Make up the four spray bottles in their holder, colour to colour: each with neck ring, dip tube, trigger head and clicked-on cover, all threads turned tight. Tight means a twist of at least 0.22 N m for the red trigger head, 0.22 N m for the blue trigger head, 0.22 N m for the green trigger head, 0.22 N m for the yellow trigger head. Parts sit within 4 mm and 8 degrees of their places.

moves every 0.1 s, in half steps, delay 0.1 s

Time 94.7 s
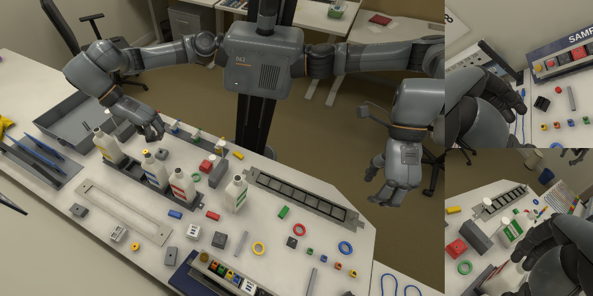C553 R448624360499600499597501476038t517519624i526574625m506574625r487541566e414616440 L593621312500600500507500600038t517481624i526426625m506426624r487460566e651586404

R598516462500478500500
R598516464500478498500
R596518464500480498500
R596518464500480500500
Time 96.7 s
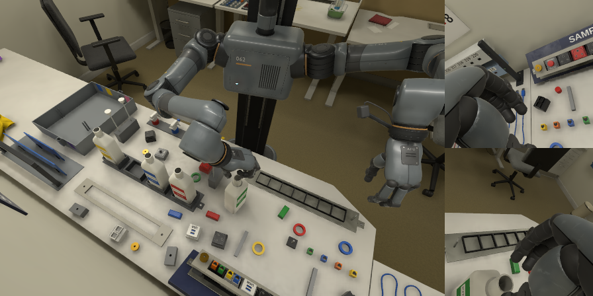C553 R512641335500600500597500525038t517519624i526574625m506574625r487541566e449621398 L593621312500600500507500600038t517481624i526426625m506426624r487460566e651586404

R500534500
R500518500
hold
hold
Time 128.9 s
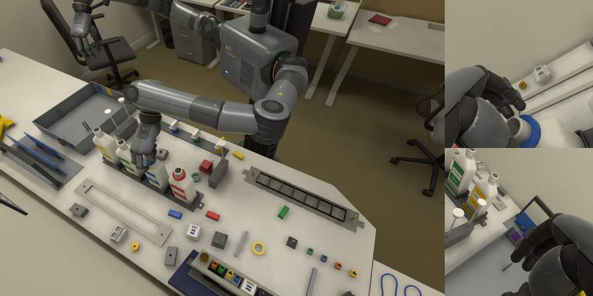C553 R366619469500600500481500402038t517519624i526574625m506574625r487540566e434604543 L438651355500600500528500596052t517488624i527419625m506419625r487460562e529598346

hold
Lr500500501
Lr500500501
L500488500
L500466500
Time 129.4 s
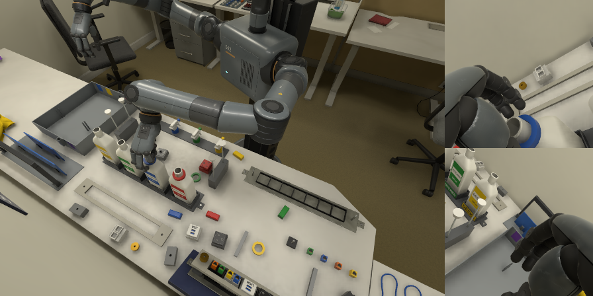C553 R366619469500600500481500402038t517519624i526574625m506574625r487540566e434604543 L438651355500600500528500596054t517489624i527418625m506418625r487460566e529598346

L515448489
L545438473
L570444458
L583458445
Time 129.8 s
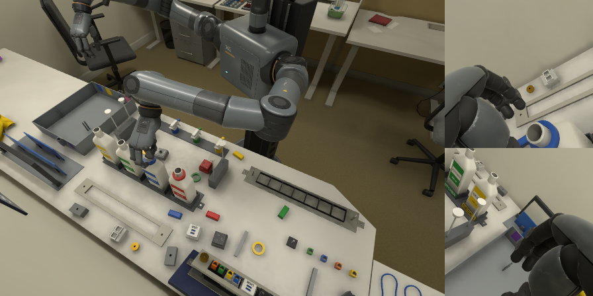C553 R366620470500600500481500402038t517519624i526574625m506574625r487540566e434604543 L442641352500600500528500596054t517489624i527418625m506418625r487460567e534594345

L589476441
L591494441
L591510443
L587526443
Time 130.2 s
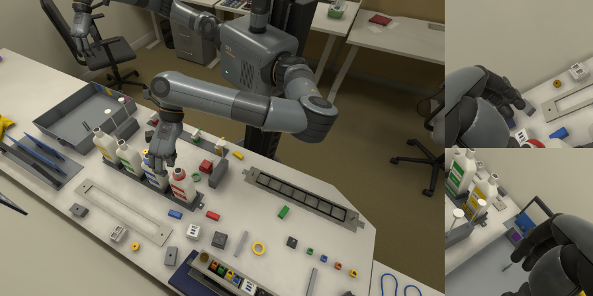C553 R366619469500600500481500402038t517519624i526574625m506574625r487540566e434604542 L461635340500600500528500596054t517489624i527418625m506418625r487460567e555591342

L583542443
L581552447
L579558449
L577560449
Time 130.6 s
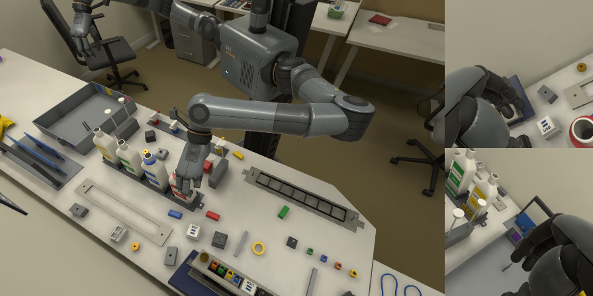C553 R366619469500600500481500402038t517519624i526574625m506574625r487540566e434604543 L480644327500600500528500596054t517489624i527418625m506418625r487460567e576592344

L575558450
L577558449
L577560449
L577558447
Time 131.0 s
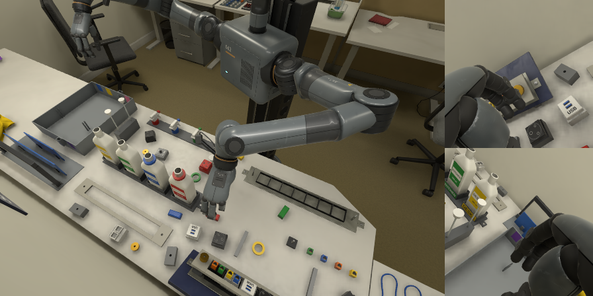C553 R366619469500600500481500402038t517519624i526574625m506574625r487540566e434604543 L497657317501600500528499596054t517489624i527418625m506418625r487460567e591591350

L577558447
L577558447
L575558450498500502500
L575558450
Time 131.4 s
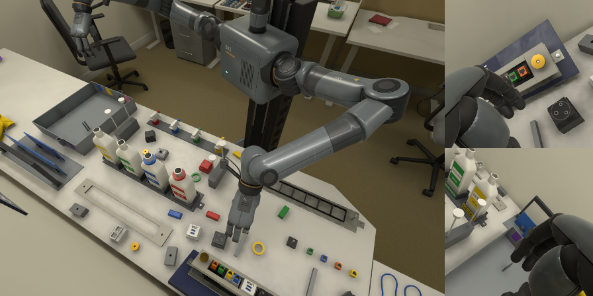C553 R366619469500600500481500402038t517519624i526574625m506574625r487540566e434604543 L514670305501600500529499596054t517489624i527418625m506418625r487460567e600589356

L566550458
L548538469
L529522480
L514508491
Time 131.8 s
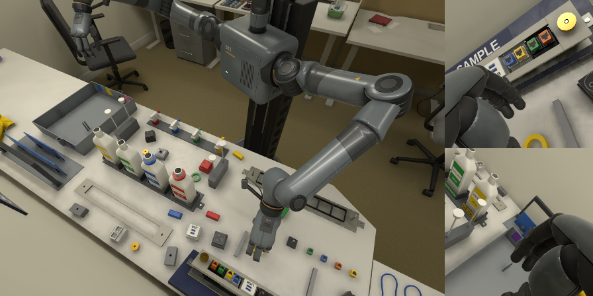C553 R366619469500600500481500402038t517519624i526574625m506574625r487540566e434604543 L528680296500600500529500596054t517489624i527418625m506418625r487460567e602588358

hold
hold
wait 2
L498500500
hold
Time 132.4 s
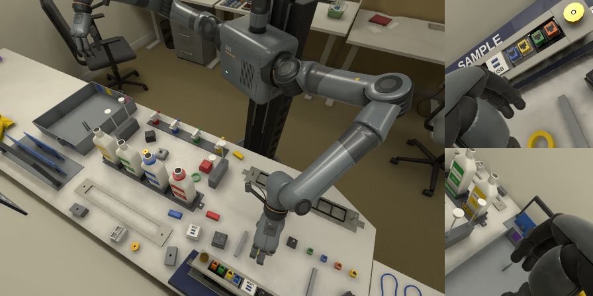C553 R366619469500600500481500402038t517519624i526574625m506574625r487540566e434604543 L529681295500600500529500596054t517489624i527418625m506418625r487460567e603588359

hold
hold
L504514500
L508530502
L510542501
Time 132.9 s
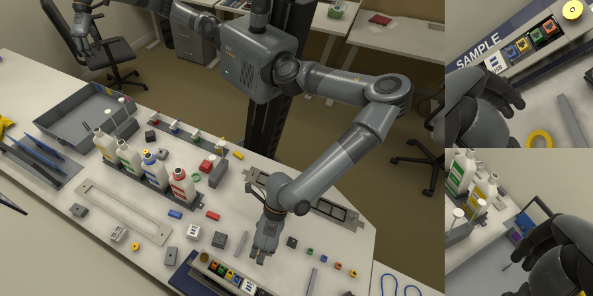C553 R366619469500600500481500402038t517519624i526574625m506574625r487540566e434604543 L530683295500600500529500596054t517489624i527418625m506418625r487460567e602589358

L508548502
L506544500
L502534500
L500518500
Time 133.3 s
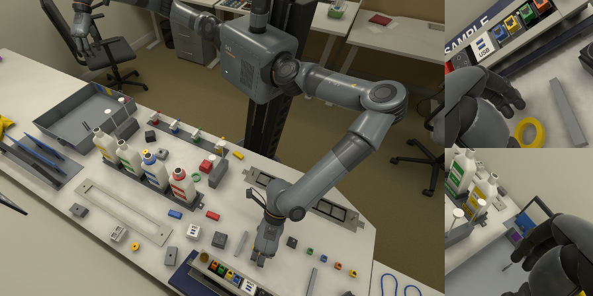C553 R366619469500600500481500402038t517519624i526574625m506574625r487540566e434604543 L531693295500600500529500596054t517489624i527418625m506418625r487460567e600591356

hold
hold
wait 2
L500502500t500495500i500505500m500505500
L500504500
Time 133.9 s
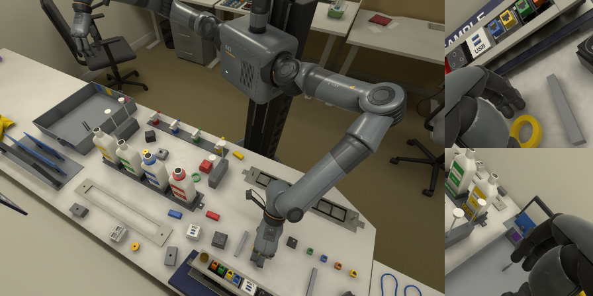C553 R366619469500600500481500402038t517519624i526574625m506574625r487540566e434604543 L531694295500600500529500596054t517488624i527418625m506418625r487460567e600592355

L500504500t500495500i500505500m500505500
L502504500t500496500i500505500m500505500
Lt500496500i500505500m500505500
Lt500496500i500505500m500505500
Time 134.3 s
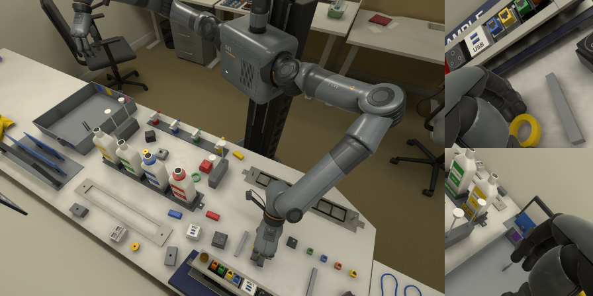C553 R366619469500600500481500402038t517519624i526574625m506574625r487540566e434604543 L531695296500600500529500596041t517483624i526425625m506425625r487460567e599593354

Lt500496500i500505500m500505500
Lt500496500i500505500m500505500
Lt500499500i500501500m500501500
L500498500t500494499i500501499m500501499r500500499
L500480500t500490498i500503499m500503498r500500497
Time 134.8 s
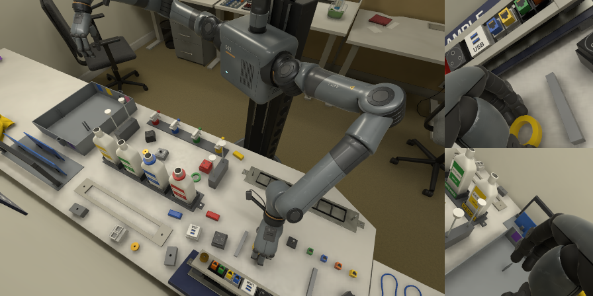C553 R366619469500600500481500402038t517519624i526574625m506574625r487540566e434604543 L531695296500600500529500596036t517482624i526429625m506430625r487460567e600593354

L498454502500502500500t501489498i500504499m500504498
L488426509500508500500t501489498i500506499m500506498r500500497
L475410517500514500500r500500497
L455410527500516500500t501491499m500505499r500500497
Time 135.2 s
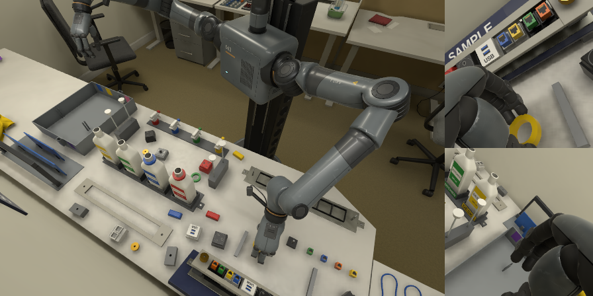C553 R366619469500600500481500402038t517519624i526574625m506574625r487540566e434604543 L530686296500600500531500595034t517480623i526429624m506429624r487460563e602589358

L438422536502518500500t501490498m500506499r500500497
L426436544502516500500t501491499i500505499m500505499r500500497
L421444549500516500500t501492499i500504500m500504499
L417448549500516500500t501493499r500499498
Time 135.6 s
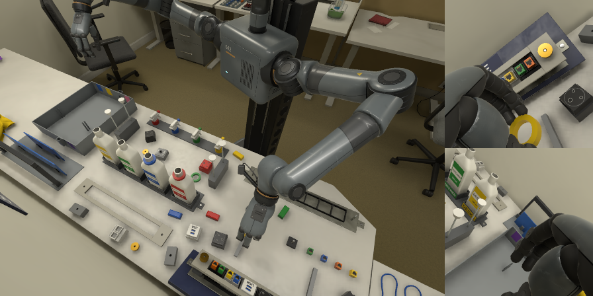C553 R366619469500600500481500402038t517519624i526574625m506574625r487540566e434604543 L518669304500600500542500591034t517480623i526429624m506430625r487460560e603586360

L417448551500516500500
L417448549500514500500r500499499
L417448549502514500500e458510468
L417448551502516500500t501492499r500499499
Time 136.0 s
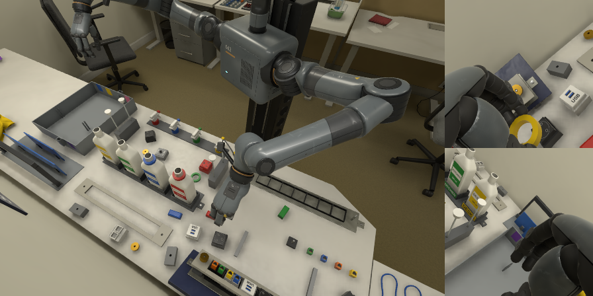C553 R366619469500600500481500402038t517519624i526574625m506574625r487540566e434604543 L500657314500600499552500585034t517480624i526429625m506430625r487459558e598589355

L415446551500516500500
L417450551500514500500
L419448549500514502500
L419448549500516502500
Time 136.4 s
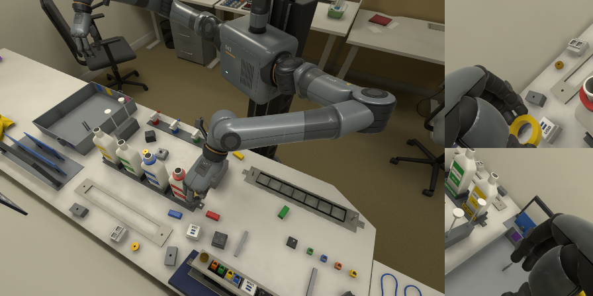C553 R366619469500600500481500402038t517519624i526574625m506574625r487540566e434604543 L481646325501600500562500579034t517480624i526429625m506430625r487458557e586591347

L417448549500516500500
L417448551500516500500
L417448551500516500500
L419448549500514500500
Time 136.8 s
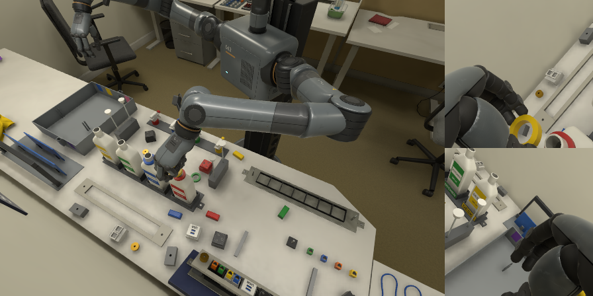C553 R366619469500600500481500402038t517519624i526574625m506574625r487540566e434604543 L463635336500600500570500571034t517480624i526429625m506430625r487458557e569591342

L419448549500514502500
L417448551500516502500
L417450551498516500500e415482515
L415460553498516500500e413480523
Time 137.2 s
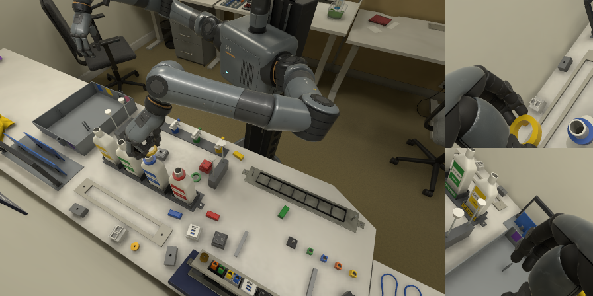C553 R366619469500600500481500402038t517519624i526574625m506574625r487540566e434604543 L445623347500600501578499563034t517480624i526429625m506430625r487458557e550590342

L411472553500516502500
L407490553500516502500
L407508553500514502500t501490499i500505499r500499500
L409524553500514502500t501489498m500505498
